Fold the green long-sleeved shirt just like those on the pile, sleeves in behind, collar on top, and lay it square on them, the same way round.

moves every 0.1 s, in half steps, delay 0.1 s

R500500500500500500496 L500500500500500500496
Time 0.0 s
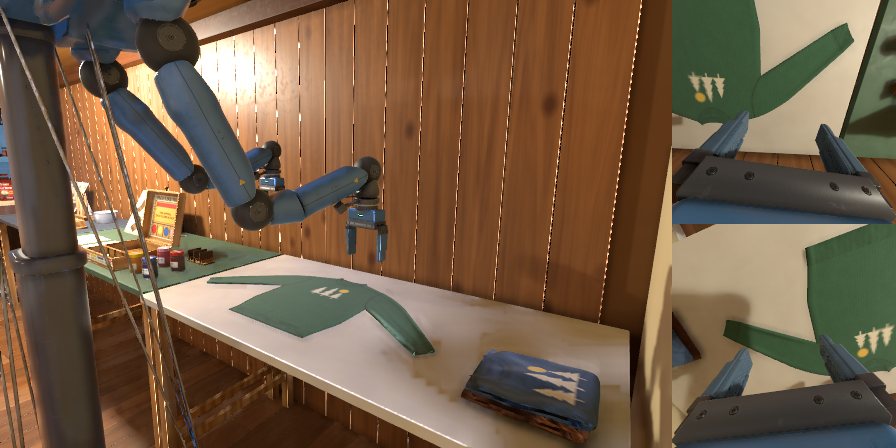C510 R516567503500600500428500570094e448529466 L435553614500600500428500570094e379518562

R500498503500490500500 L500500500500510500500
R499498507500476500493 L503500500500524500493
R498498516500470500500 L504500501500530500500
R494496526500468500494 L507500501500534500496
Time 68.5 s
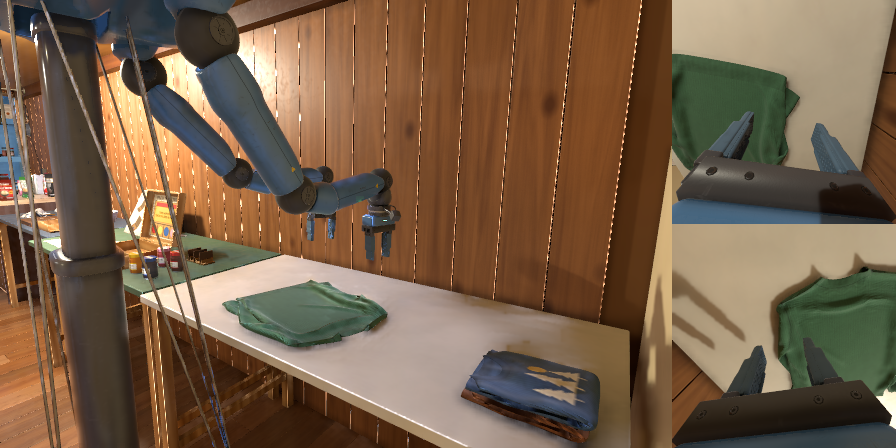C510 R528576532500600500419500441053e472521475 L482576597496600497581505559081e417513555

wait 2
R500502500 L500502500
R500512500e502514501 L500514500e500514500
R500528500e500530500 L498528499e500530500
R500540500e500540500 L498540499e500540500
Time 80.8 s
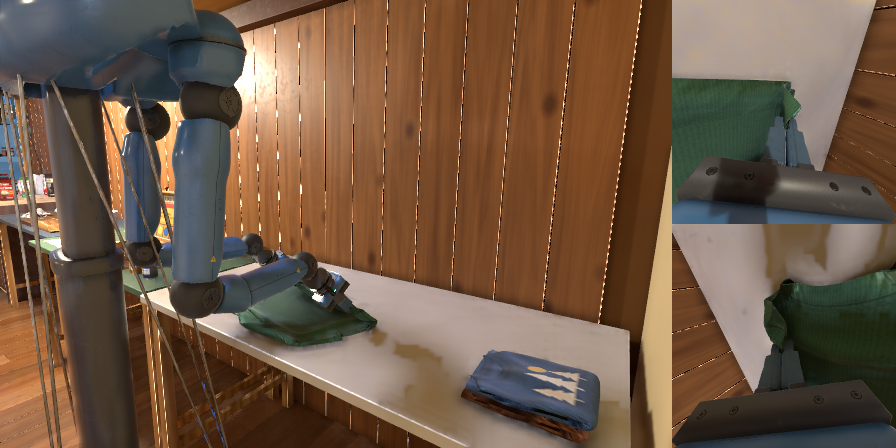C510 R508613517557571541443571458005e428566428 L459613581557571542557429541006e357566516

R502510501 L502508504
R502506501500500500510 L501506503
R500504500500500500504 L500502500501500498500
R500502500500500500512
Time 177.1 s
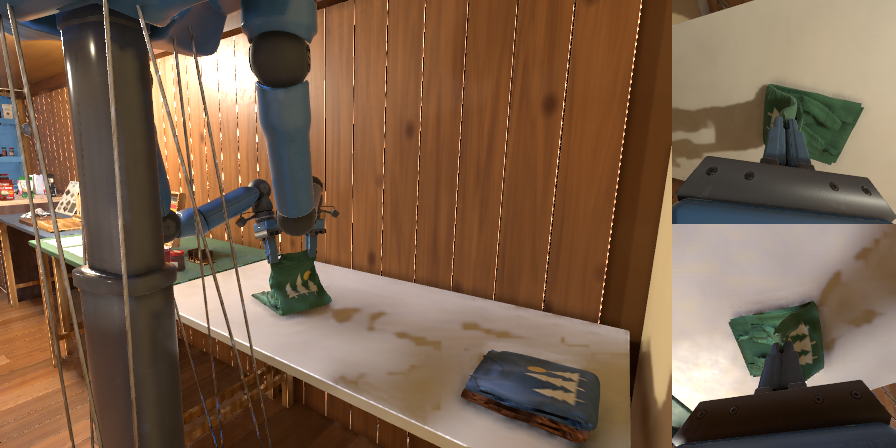C510 R474584563498600502559503419004e471536482 L446584543521596481443528578006e380545496

R487522517 L487522517492500495500
R489520516499500498500 L489520516494500494500
R491514512 L491514512494500494500
R494508506499500498500 L494508506494500494500
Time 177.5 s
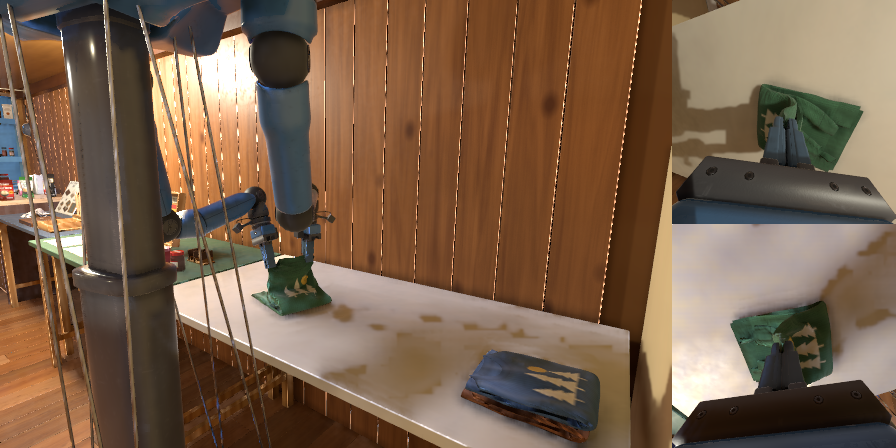C510 R471589567500600501559501419004e470534486 L443589546525594475445535576006e380544498

R498504501
hold
L500498500500500500500
hold
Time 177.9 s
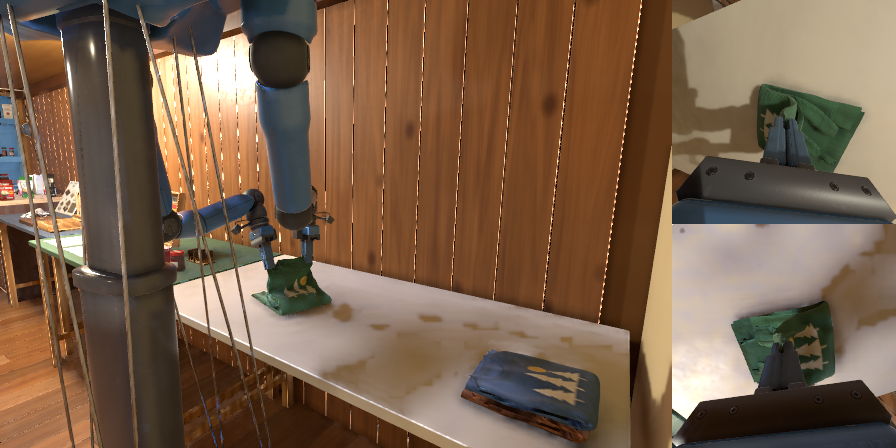C510 R471589567500600501559500419004e470534487 L443589547527593473446537575006e380544498

R500502500 L500502500
R500510500e501510502 L500512500e500510500
R500524500e501526502 L499526498e500528500
R499538498e500538500 L499536498e500540500
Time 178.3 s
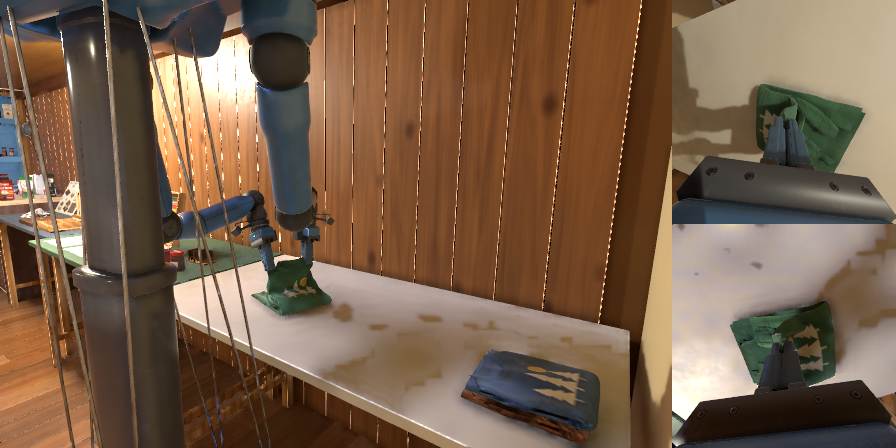C510 R471591567500600501559500419004e470534487 L443591547527593473446537575006e380545499

R500540500e500540500 L500540500e501540502
R500532500e501536502 L500532500e501536502
R500516500e501522502 L500516500e501522502
hold
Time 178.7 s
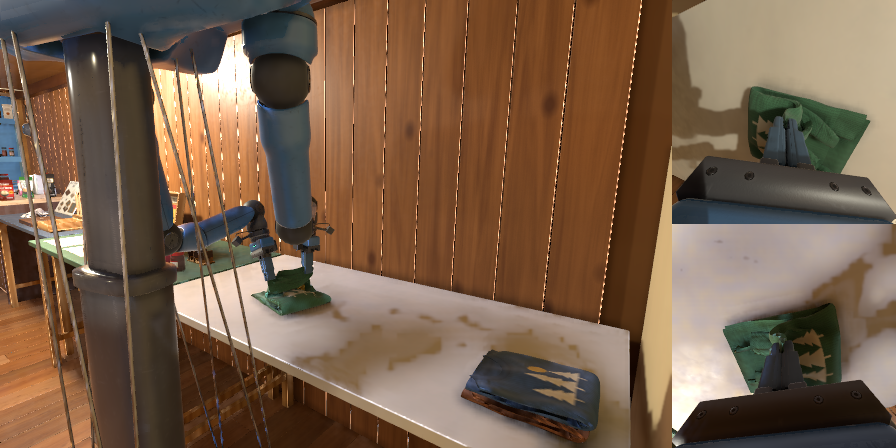C510 R471599567500600500559500419004e470543487 L443599547527593473446537575006e380554498

hold
hold
hold
hold
hold
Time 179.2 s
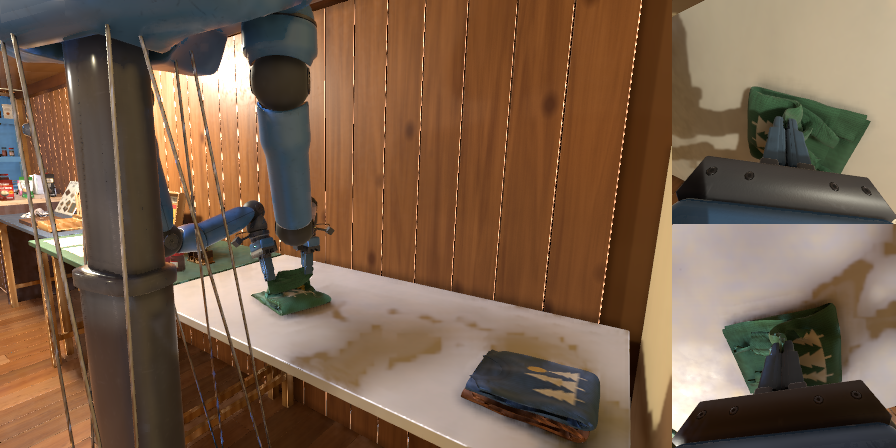C510 R470599567500600501559500419004e470544487 L443599547527593473446537575006e380554499

R497504502497500499500 L498504501496500498500
R494506506 L496506505492500495500
R493510511496500498500 L492510510492500495500
R490514514496498498500 L488514515492500495500
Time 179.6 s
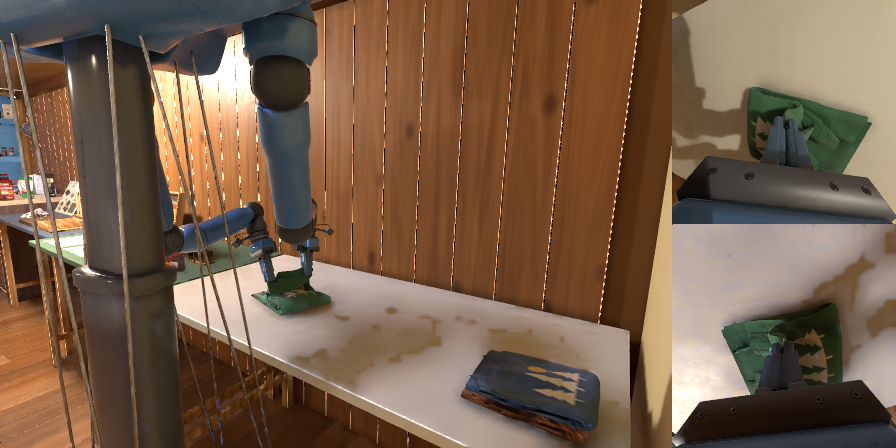C510 R470600568501600499559499419004e470543488 L442600547528591471446540574006e380554499

R487516517496498498500 L487518517492500495500
R487518517496500498500 L487518517494500494500
R489518516496500498500 L486518516494500494500
R490516514496500498500 L489518512492500495500
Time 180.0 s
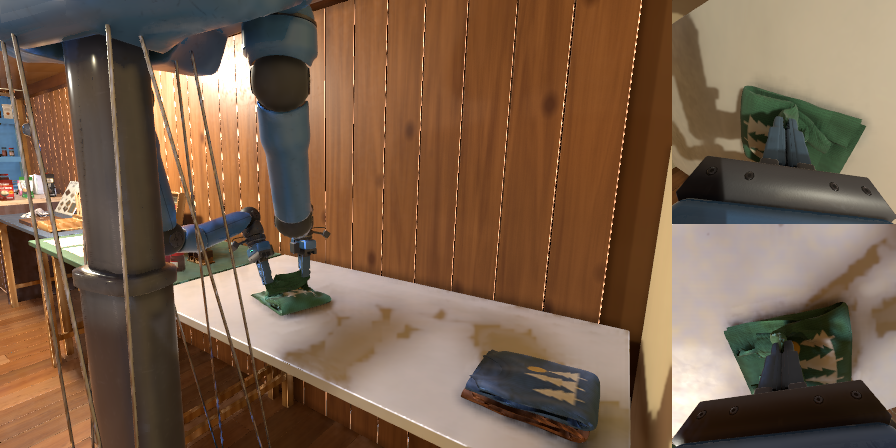C510 R467604571502600496559495419004e468539494 L440604551532588466448547572006e380554502

R490514514498500497500 L490516511493500497500
R492516510495500496500 L492514510496500498500
R494516509495500496500 L494514509498500497500
R494516509496500498500 L492516510498500497500
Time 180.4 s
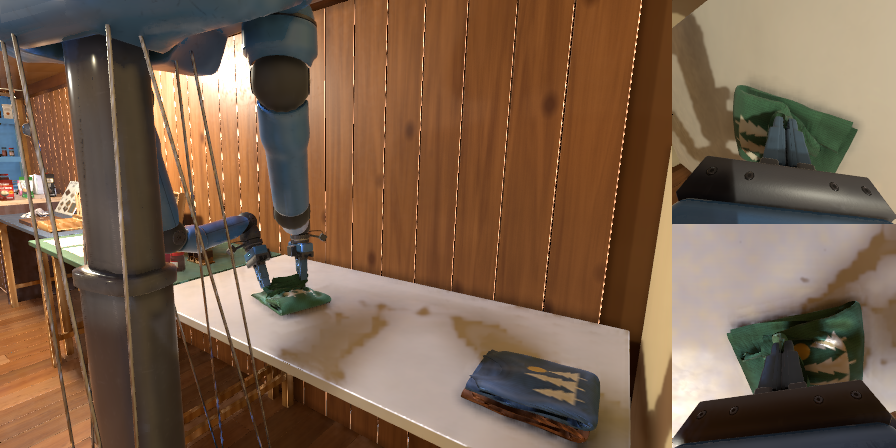C510 R465608574505600492559491420004e467534500 L437607554534586461449551569006e381553505

R494516509496500498500 L492516510496500498500
R494516509496500498500 L494516506496500498500
R495514508495500496500 L494514506496500498500
R496512505 L496510505496500498500
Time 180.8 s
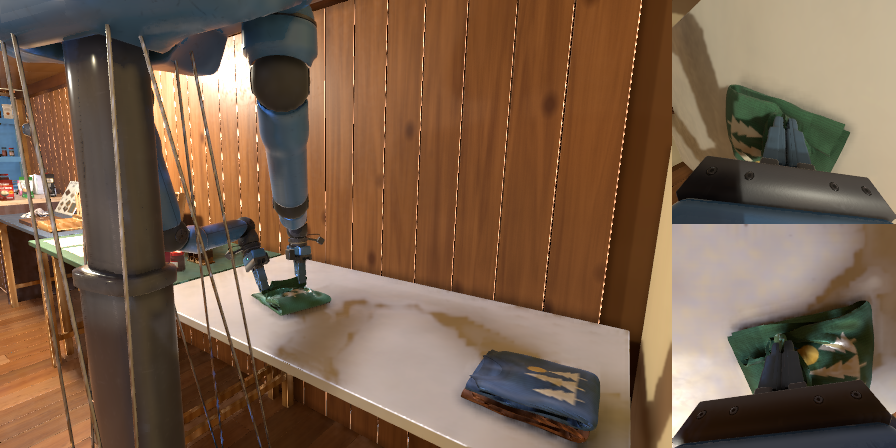C510 R464611576507599489559487420004e465528507 L436611555536584459451554568006e381553507

R498508504498500497500 L498506504496500498500
R498504501495500496500 L498504501
L500502500499500498500
hold
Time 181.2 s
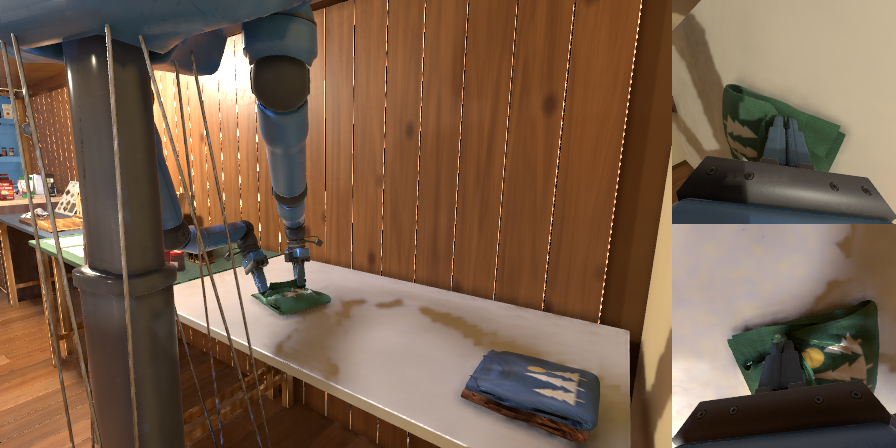C510 R463614577510599486558483420004e464520514 L435613556538582457452557566006e381552509

hold
hold
hold
hold
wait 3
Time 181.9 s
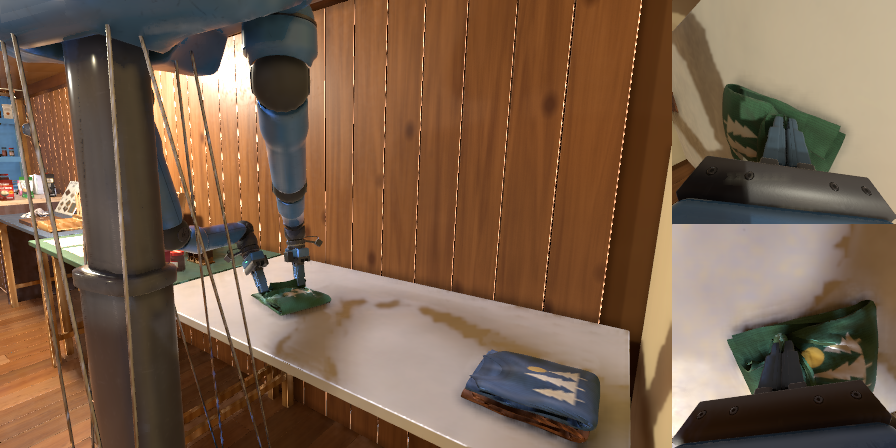C510 R463613577510598486558483420004e463519515 L435613556538582457452557566006e381552509

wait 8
R498500501503500501500 L497500502
R498500504 L495500503501500502500
R498500504504500502500 L496500505502500503500
R495498508504500502500 L495498508502502503500
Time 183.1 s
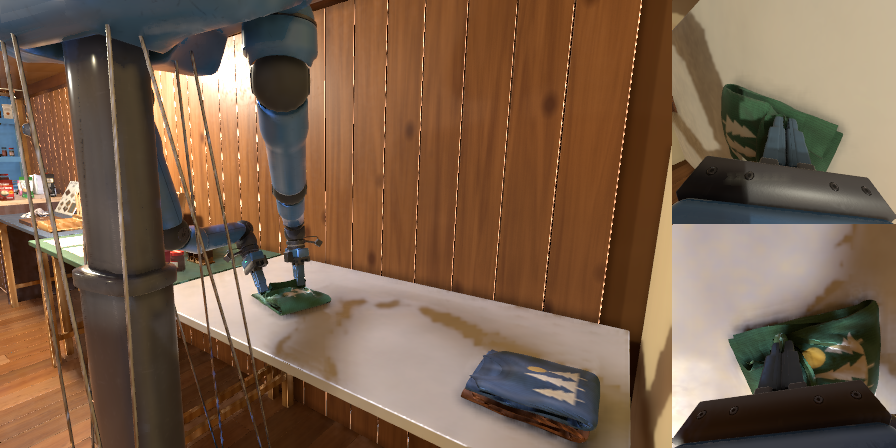C510 R463613578509599487558484420004e464520514 L434613557538582457451557567006e381552509

R494502506504500502500 L494498509
R495500508504500502510 L493498507504500502504
R497500507504500502505 L494500506505500504500
R496498505504500502516 L496500505505500504514
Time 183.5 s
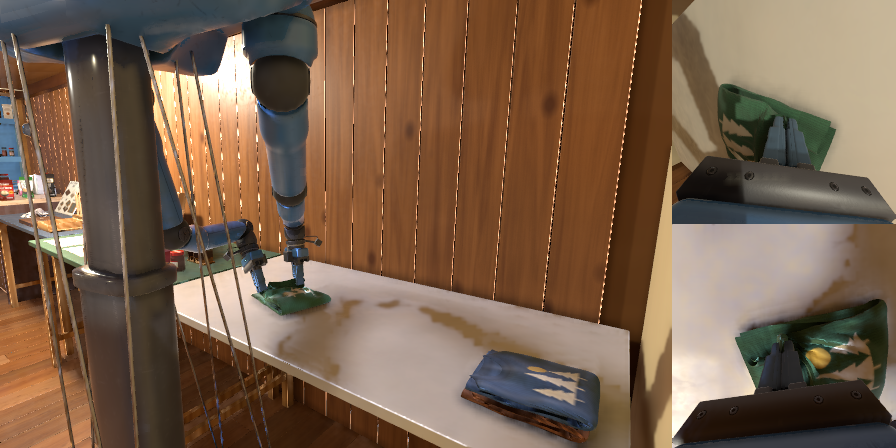C510 R462614579507599490558487420004e464522513 L433613559536584459451555568006e381552510

R495498503504500502500 L496498505505500504500
R496498505504500502515 L498498504507500503510
R496498505504500502500 L498498504508500505500
R498500504504500502500 L498498504506500506500
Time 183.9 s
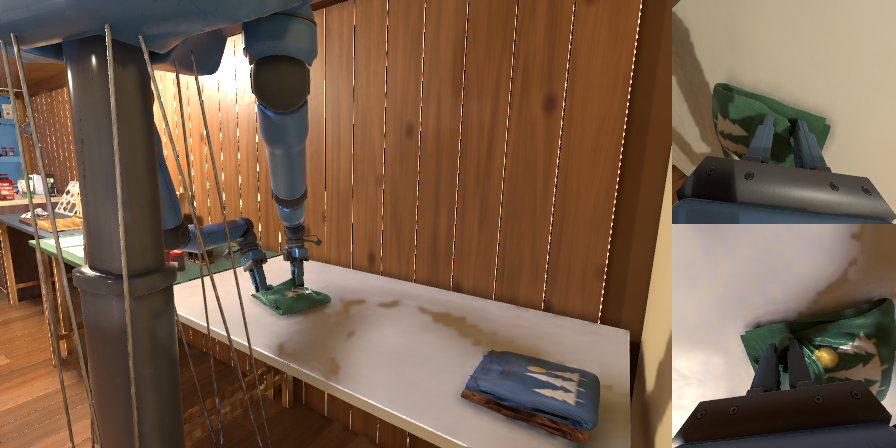C510 R461613580505600493559491419023e464523511 L432613560533587463449549571030e381552509

R498500504504500502500 L497500502505500504500
R498500504505500504500 L495500503504500502500
R494500506506500506500 L494500506504500502500
R492498510509500506500 L495500510504500502500
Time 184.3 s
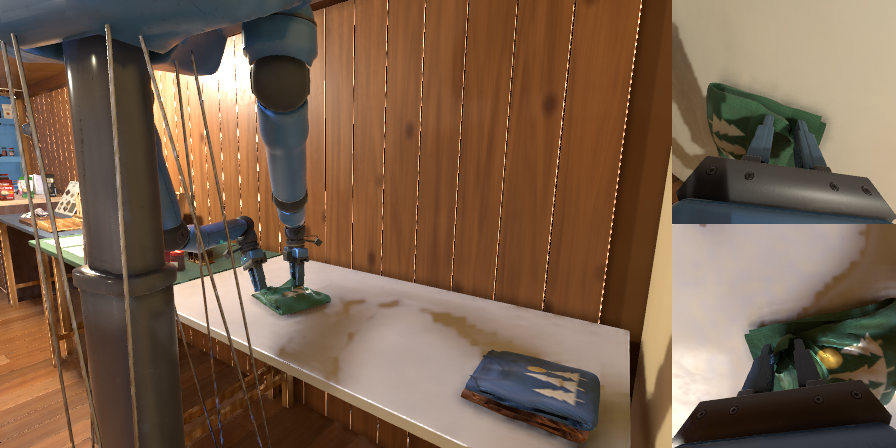C510 R460613581503600496559495419030e464526509 L431613561530589466448545572030e381553508

R491498515509500506500 L491500515505500504500
R487500517509500506500 L487500517505500504500
R483498522509500506500 L484500519504500502500
R482500521509500506500 L483500522504500502500
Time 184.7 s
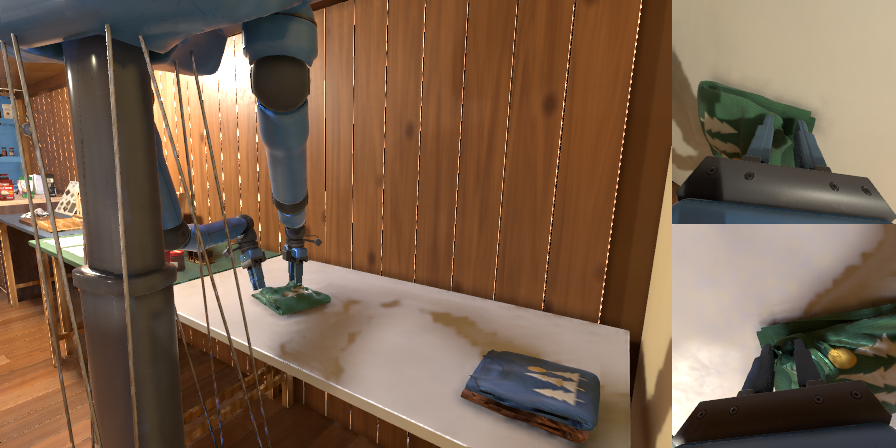C510 R458613585498600503559504419030e465527508 L429613564528591469447542574030e381552509

R483498522511500507500 L483498525505500504500
R485498521511500507500 L484498524505500504500
R487498520509500506500 L485500521504500502500
R487498517509500506500 L486500518504500502500
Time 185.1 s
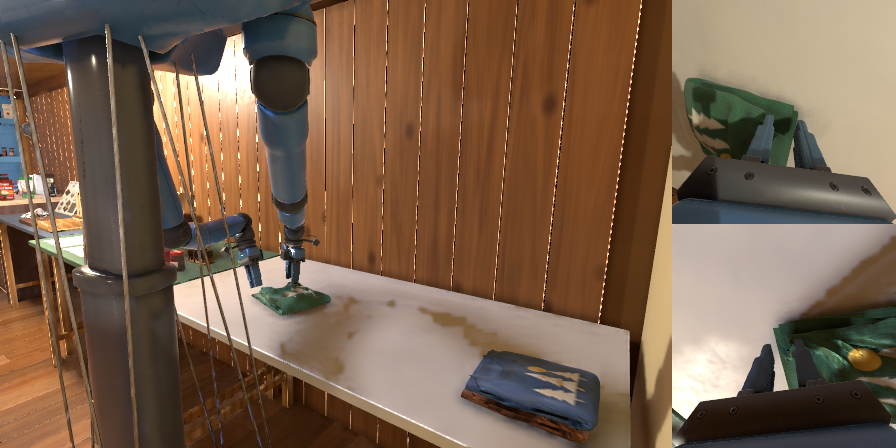C510 R454613590493599511558513420030e464526509 L426613570526592472446538575030e381552511

R490498514509500506500 L486500516505500504500
R494498509509500506500 L490498514505500504500
R498492504 L492492510507500503500
R500486500 L494484506508500505500
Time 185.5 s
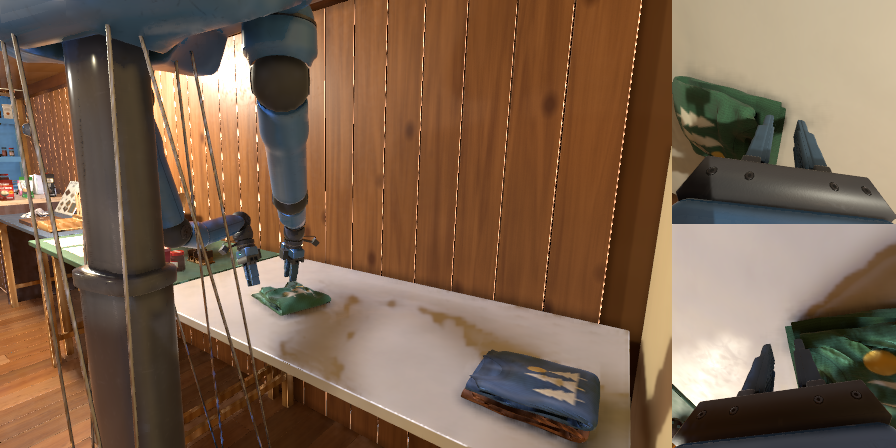C510 R452612592488598516558520421030e465527508 L423612573524594475445534576030e381551513

R500472500 L493474504507500507500
R499466498 L493466504506500506500
R499460498 L493460504508500505500
R500456500 L493456504508500505500
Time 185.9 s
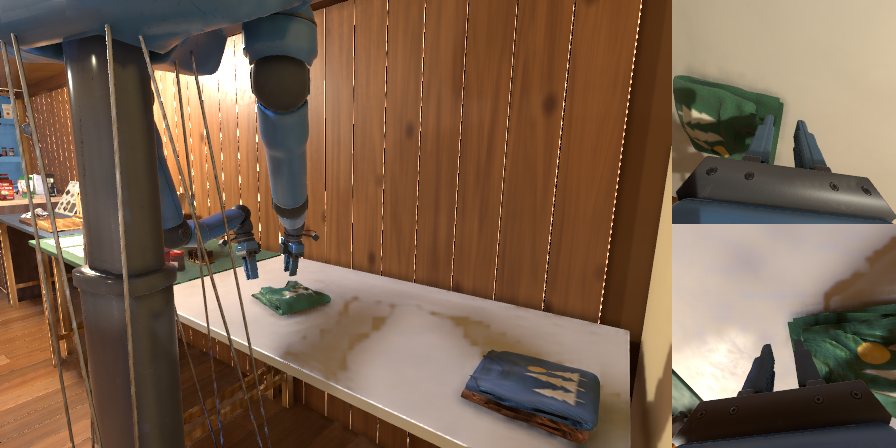C510 R452606592488598517558520421030e465530505 L421606574520596480444528578030e381552511

R500460500 L495458503508500505500
R500464500 L497464502506500506500
R500472500 L497472502506500506500
R500482500 L498480504508500505500
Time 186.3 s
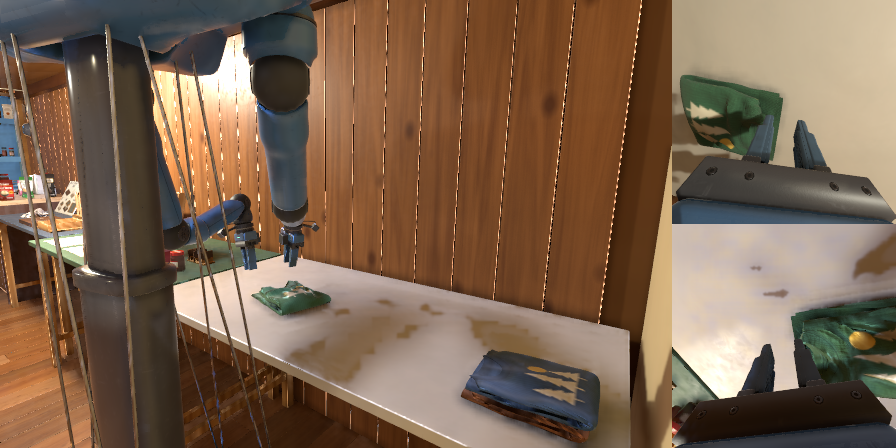C510 R452597592488598517558521421030e465531503 L420597575516598486443521579030e381552510

R500490500
hold
hold
hold
R500496500 L500494500
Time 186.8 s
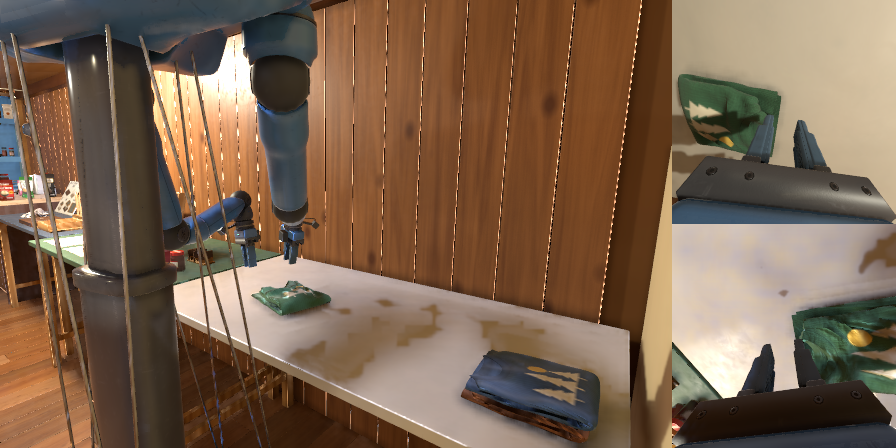C510 R452596592488598517558520421030e465532503 L420596575514598489442518580030e381552509

R500482500e501484497 L500480500e500482500
R499466498e501468497 L500466500e500466500
R499460498e501460497 L499460498e500458500
R501468497e502464499 L499466498e499464498
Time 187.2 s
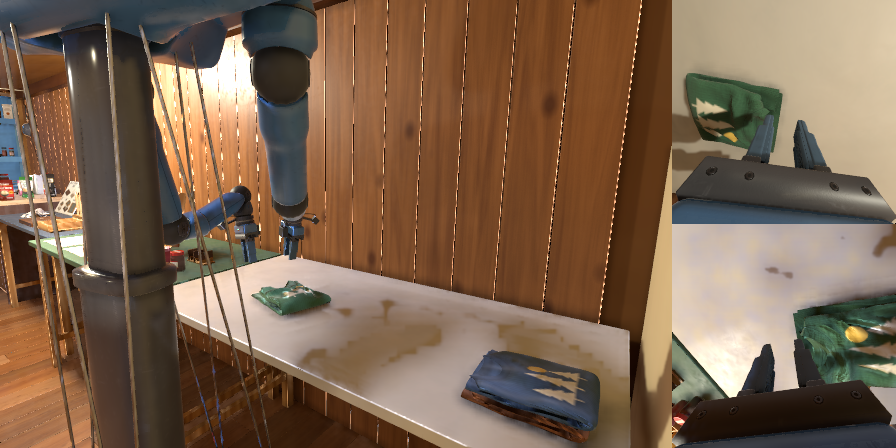C510 R452591592488598517558520421030e465528503 L420591575514598489442518580030e381549510

R502480499e502478499 L500480500e500478500
hold
hold
hold
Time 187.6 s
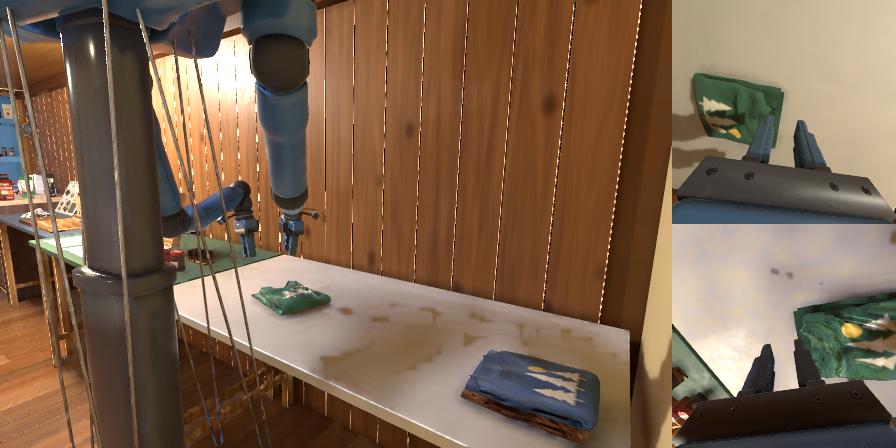C510 R452587592488598517558520421030e465523503 L420587575514598489442518580030e381543509

hold
hold
B499502496
B498508486
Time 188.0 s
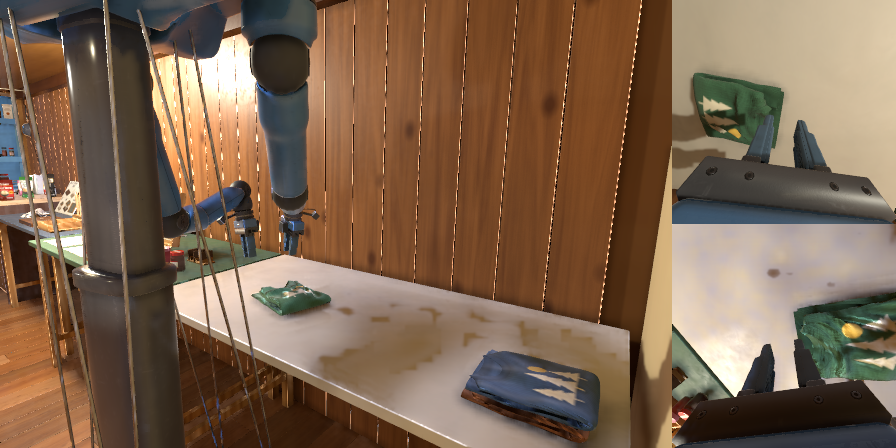C510 R452587592488598517557520421030e465523503 L420587575514598489442518580030e381544509

B497516473
L497500499 B497524460
R494500502500500500500 L496500501500500500500 B496531449
B495536441
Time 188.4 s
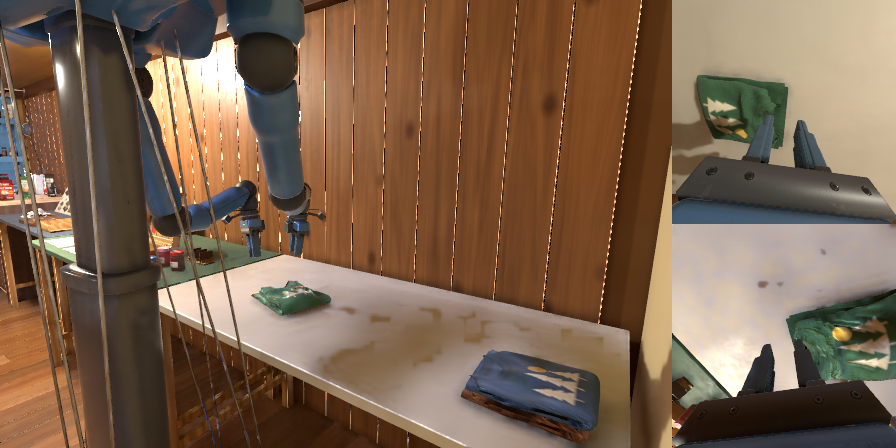C510 R459587590490598518549521416030e463523500 L425587576513598487450517585030e380544513

B494540434
B495542429
B495543426
B495543427
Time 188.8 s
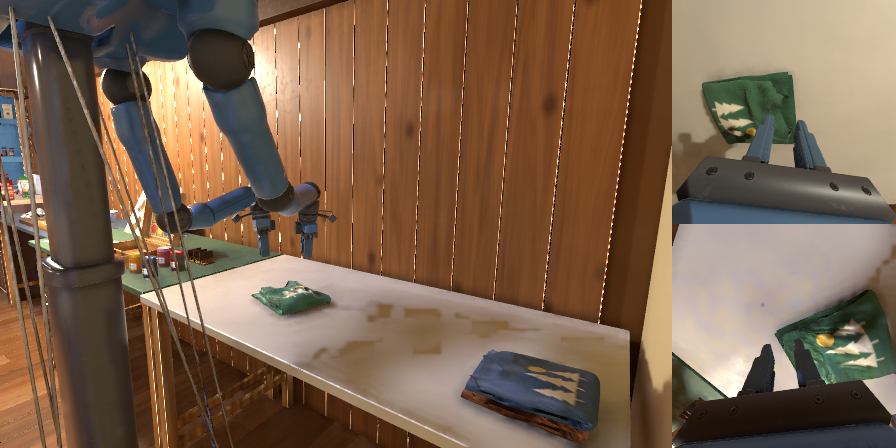C510 R470587583494598520531521407030e456523495 L434587577510598485469517593030e377544524

B495541430
B495538436
B495533444
B496527455
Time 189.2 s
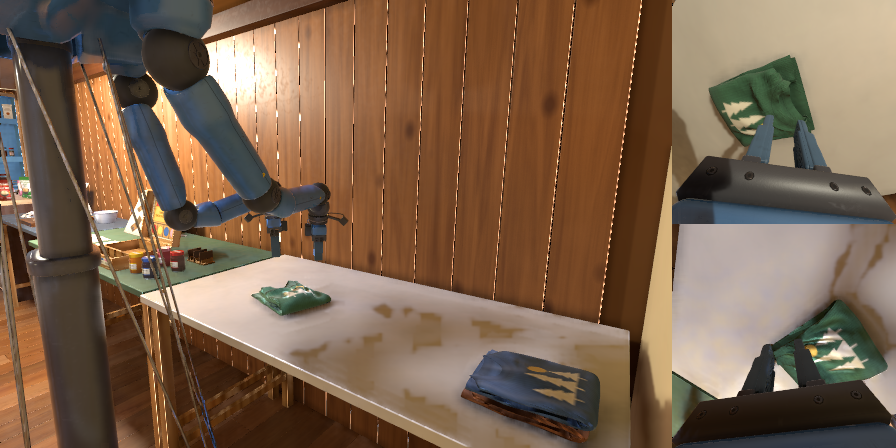C510 R479587575497598520513521403030e449523491 L443587576507598483487518598030e378544536

B497520466
B498512479
B499504491
hold
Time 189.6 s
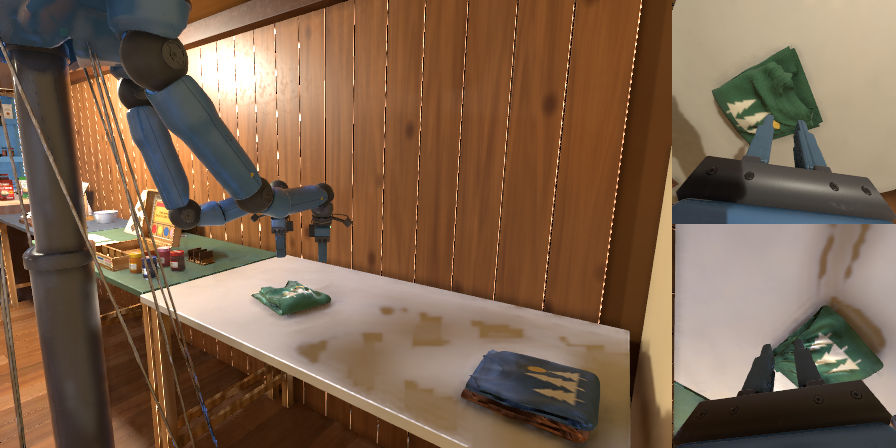C510 R484587570500598520502520402030e444523489 L448587575505598482498518598030e378544542

hold
hold
hold
hold
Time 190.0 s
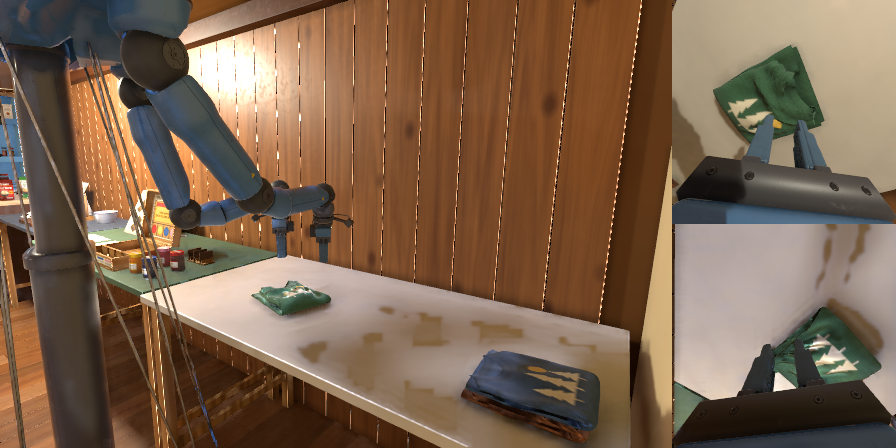C510 R485587569499598521502521402030e444523489 L449587574505598483498517598030e379544542

R500500496497508501503 L498500504503508499500
R499500487497518503504 L500500504503518499503
R499502478497522503500 L504502506504522500500
R497502471496522500505 L507502509504522500505
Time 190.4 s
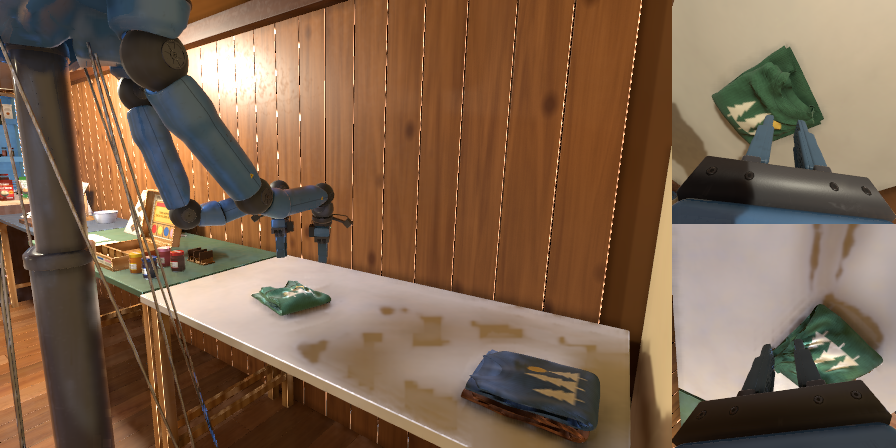C510 R484587568500598519493519402030e444524488 L448587575504599484507516598030e379544542

R497502462496520500500 L508502512504520500500
R496504455497520503500 L506504516504520500506
R494506447497520503500 L507506518503520499500
R494506443495520502504 L509504519503520499500
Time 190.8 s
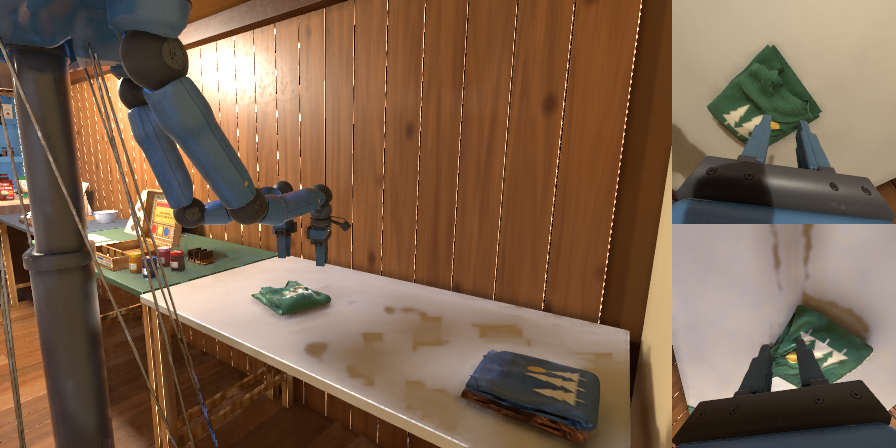C510 R484588559502599516477516404035e441529483 L450588578502599486523513597036e381543544

R496506437495522502500 L511504520504522500500
R495506435495522502500 L512506523505522498504
R493506431495520502500 L512506523505520498500
R493506430497520503503 L512506523504520500500
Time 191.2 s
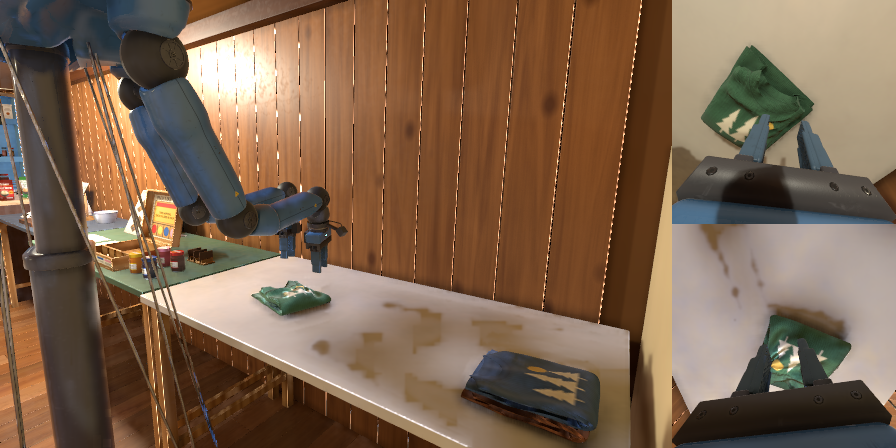C510 R482590545503599512462512408039e437536473 L453590583501599489538510592040e385541546

R493508430497520503500 L511506524504520500500
R493508430495520502500 L513506525505520498503
R493506430495520502500 L512506523504520500500
R494506434495520502504 L512504523504522500500
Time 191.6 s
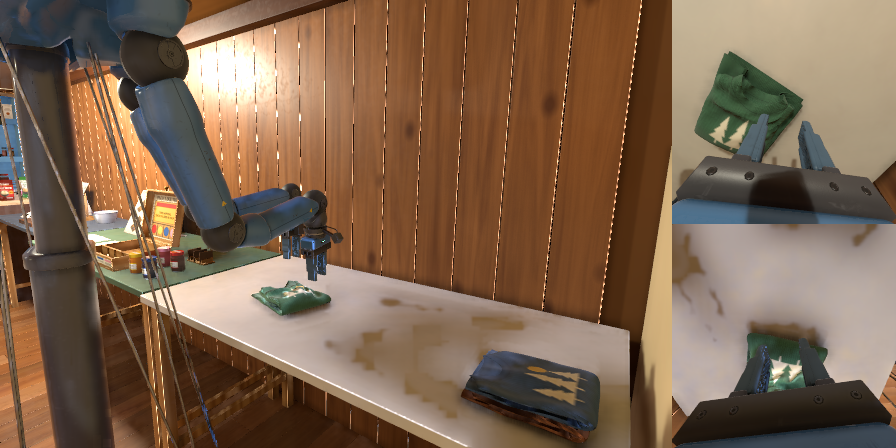C510 R481591529502600509448509415042e432541462 L455591588500600492552507585043e388540549

R495506437495520502500 L512506523503522497500
R495506441495520502500 L510506522503520497503
R494504447495522502500 L509504519504520500500
R495504452495522502503 L508504517504520500500
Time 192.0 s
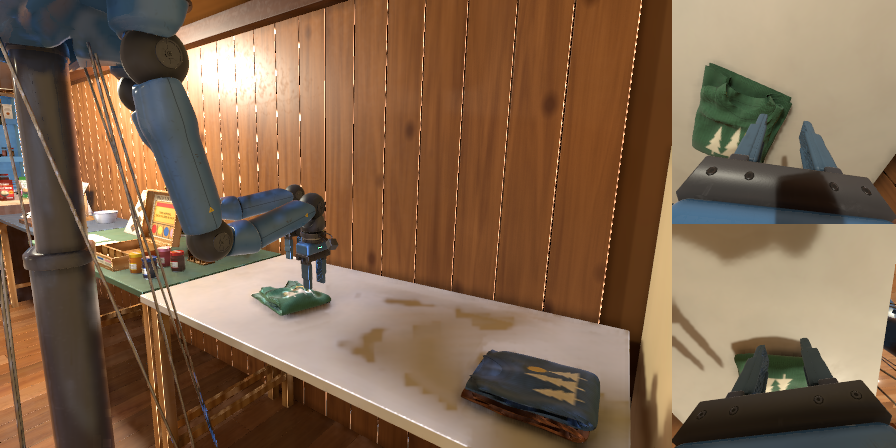C510 R480592515502600505435505424046e427544453 L458592593500600495565504575046e391538551

R496504459495520502500 L507502514504520500500
R497504466497520503500 L506502511504520500504
R497502477497520503500 L503502508505520498500
R497500486495518502500 L502502505505520498500
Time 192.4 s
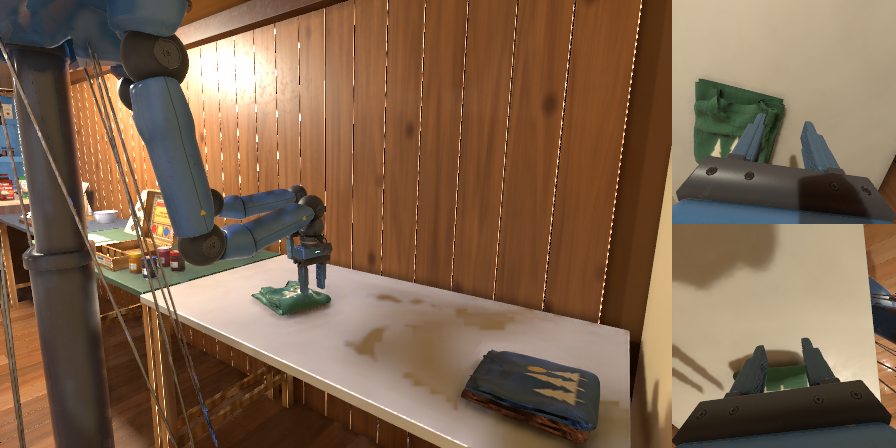C510 R479593507500600502423502436049e424545449 L459593596499600498577502564050e393537553

R499500493497512501500 L501500503503512499500
hold
hold
hold
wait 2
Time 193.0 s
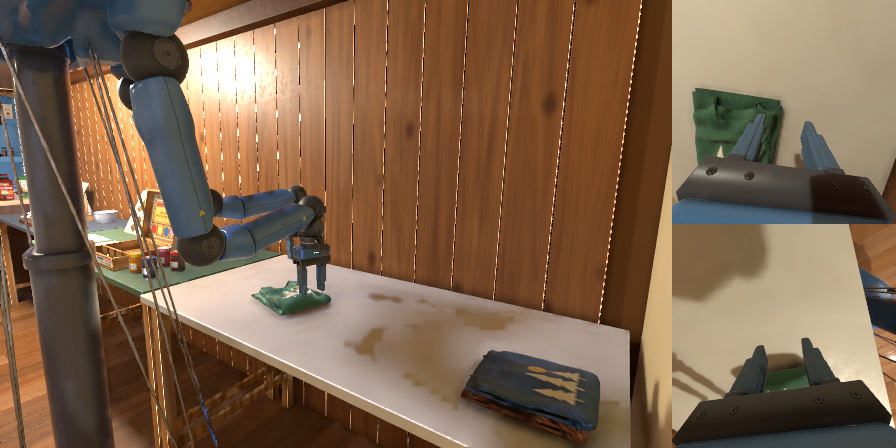C510 R479593506500600500419500442049e424545448 L460593597500600500581500559050e393537552

R500498500 L501500498
hold
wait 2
R499500502500512500500 L501500498500514500500
R497500503499524502503 L502500494500526500500
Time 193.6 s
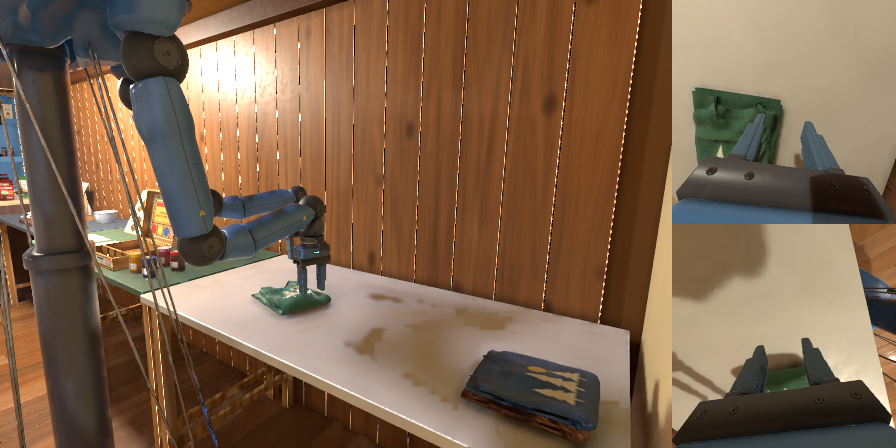C510 R479593506500600500419500442049e424545448 L460593596500600500581500559050e393537552

R493502506501528503500 L506500487500528500500
R492502509501530503500 L507502483500528500500
R489504510501530503500 L511504479500530500500
R486504512502528501500 L513506475498530499500
